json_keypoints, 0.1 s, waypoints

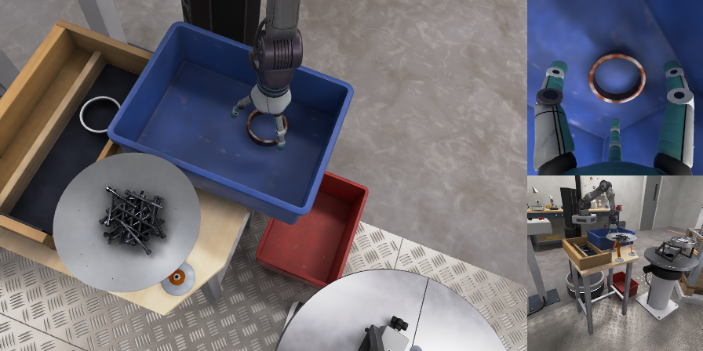R 380 -78 855, -1 -1 -100, 50 87 -1, 119, tips 0 -69 123, 60 35 123, -59 34 123. Camera 753 -310 1647, -30 20 -93, 40 91 7
{"arm": {"points": [380.8, -77.3, 974.8, 345.3, -138.3, 855.3, 415.1, -17.8, 854.2], "thumb": [0.0, -68.6, 123.5], "index": [59.8, 34.5, 123.5], "middle": [-59.3, 34.3, 123.2]}}

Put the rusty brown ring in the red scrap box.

{"arm": {"points": [380.6, -77.6, 973.0, 345.4, -138.5, 853.4, 415.2, -17.9, 852.6], "index": [59.5, 34.9, 123.5], "middle": [-59.3, 34.7, 123.9]}}
